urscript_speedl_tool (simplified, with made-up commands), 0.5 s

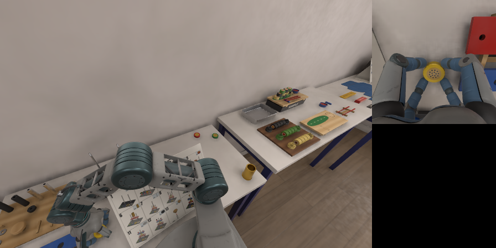R -374 742 169, 0 100 0, -95 0 31, 49, tips 0 -34 157, 33 0 157, 0 33 157, -33 0 158. Base. Camera 760, 0 64 77, 100 0 0

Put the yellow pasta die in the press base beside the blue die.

speedl(in_tool([-0.007, 0.004, -0.027, 0.00, 0.00, 0.00]), a=5)
rq_move(213)
set_thumb([0.000, 0.028, -0.010])
set_index([-0.041, 0.000, -0.017])
set_middle([0.000, -0.042, -0.017])
set_ring([0.041, 0.000, -0.017])
set_base([0.000, 0.000, 0.000])
